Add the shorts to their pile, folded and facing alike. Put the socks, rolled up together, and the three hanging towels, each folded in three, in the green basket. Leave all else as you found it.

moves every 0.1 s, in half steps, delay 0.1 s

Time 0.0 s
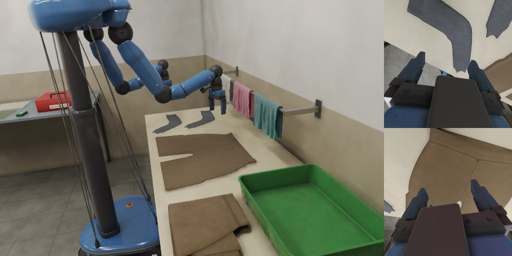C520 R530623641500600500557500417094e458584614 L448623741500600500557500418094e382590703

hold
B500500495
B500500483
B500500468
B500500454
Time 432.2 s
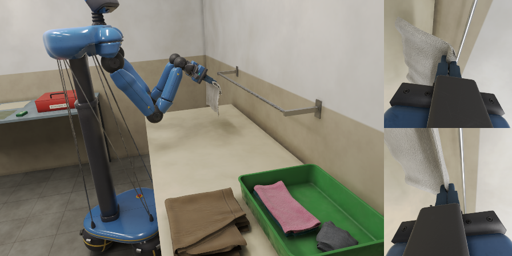C520 R531585656581556517555417512005e442617624 L521585702581556517555417512007e426614700

B499451500
B499448500
B500446500
B500444500
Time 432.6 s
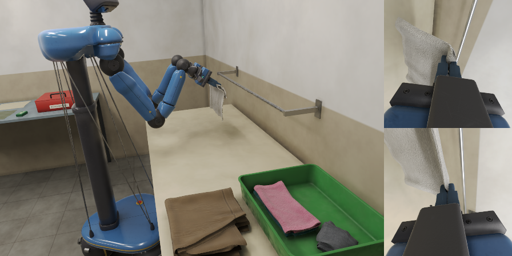C520 R536585634581556517555417512005e447617601 L526585680581556517555417512007e431614677

B500442500
B499440500
B499438500
B499437500
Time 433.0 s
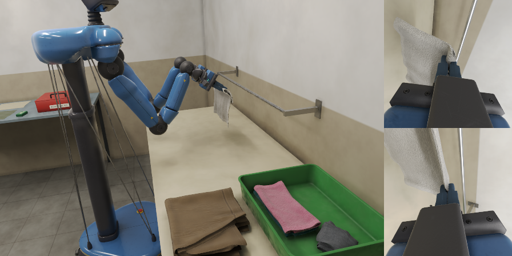C520 R541585608581556517555417512005e452617575 L531585655581557517555418512007e436614651

B500436500
B500435500
B499434500
B499434500
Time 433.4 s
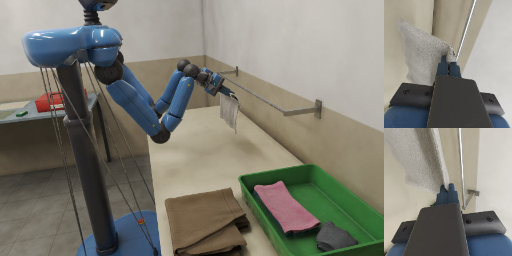C520 R547585580581556517555417512005e458617547 L537585627581556517555417512007e442614623

B499434500
B500434500
B500435500
B499435500
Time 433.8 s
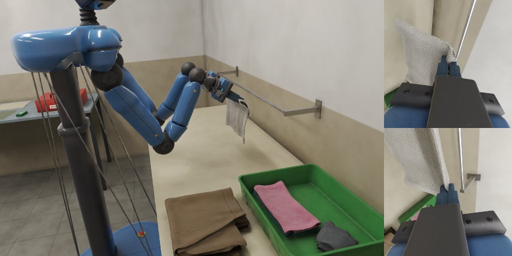C520 R553585551581556517555417512005e465617519 L543584598581556517555417512007e449614595

B499436500
B499437500
B500438500
B500439500
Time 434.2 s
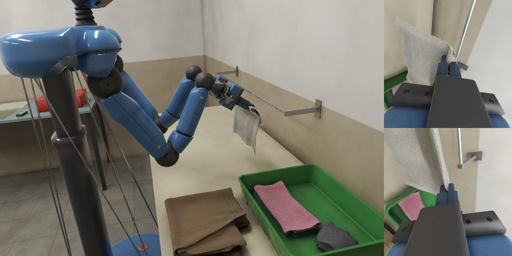C520 R559585524581556517555417512005e470617491 L549585570581556517555417512007e454614567

B500441500
B499444500
B499446500
B499448500
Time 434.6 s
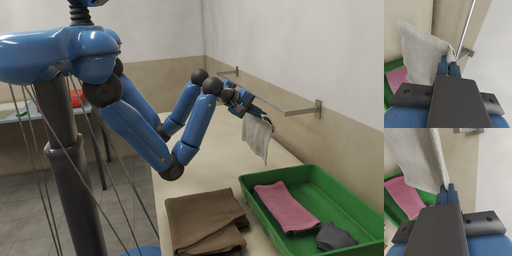C520 R565585498581556517555417512005e476617467 L555585545581557517555417512007e460614543

B500450500
B500453500
B500456500
B499459500
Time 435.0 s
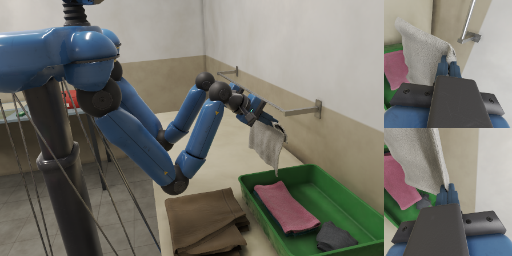C520 R569585477581556517555417512005e480617446 L559585524581556517555417512007e464614522

B499463500
B500466500
B500470500
B500473500
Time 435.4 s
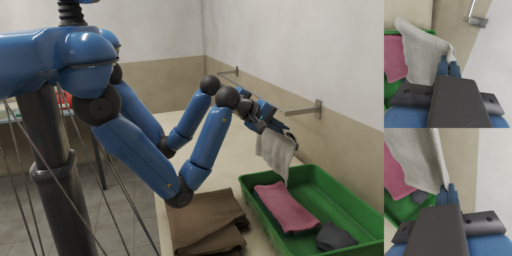C520 R572585461581556517555417512005e483617431 L562584508581556517555417512007e467614507

B500476500
B500480500
B500484500
B500488500
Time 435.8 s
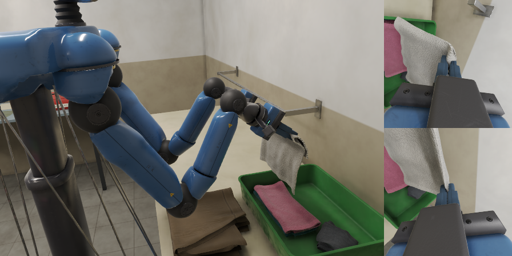C520 R575585452581556517555417512005e485617422 L565585498581556517555417512007e469614498

B500492500
hold
hold
hold
